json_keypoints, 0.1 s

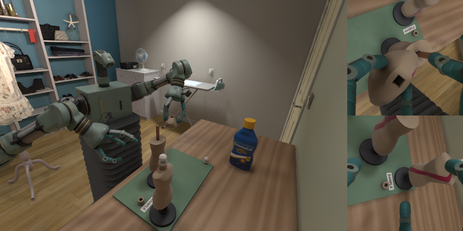R 509 -192 267, 47 58 -66, 86 -46 21, 103, tips 0 -74 147, 60 35 147, -31 18 147. L 538 42 334, 17 -46 -87, 22 -85 49, 61, tips 0 45 147, 32 -19 147, -30 -14 148. Base. Camera 990 -461 647, -60 69 -40, 75 66 3
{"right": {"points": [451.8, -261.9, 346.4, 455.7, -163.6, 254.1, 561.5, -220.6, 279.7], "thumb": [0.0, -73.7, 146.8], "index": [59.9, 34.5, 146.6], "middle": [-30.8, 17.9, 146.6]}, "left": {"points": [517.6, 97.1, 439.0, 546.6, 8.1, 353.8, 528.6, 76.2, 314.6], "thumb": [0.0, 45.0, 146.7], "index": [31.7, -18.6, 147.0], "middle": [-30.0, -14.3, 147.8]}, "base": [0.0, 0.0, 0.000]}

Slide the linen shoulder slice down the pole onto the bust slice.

{"right": {"points": [451.7, -262.0, 346.4, 455.3, -163.7, 254.0, 561.8, -221.0, 279.8], "thumb": [0.0, -74.2, 146.7], "index": [60.2, 34.6, 146.6], "middle": [-30.4, 18.1, 146.4]}, "left": {"points": [521.7, 89.8, 460.9, 531.0, 3.3, 372.0, 528.2, 60.6, 340.1], "thumb": [0.0, 44.8, 146.7], "index": [21.5, -17.0, 145.1], "middle": [-21.3, -13.4, 145.9]}}
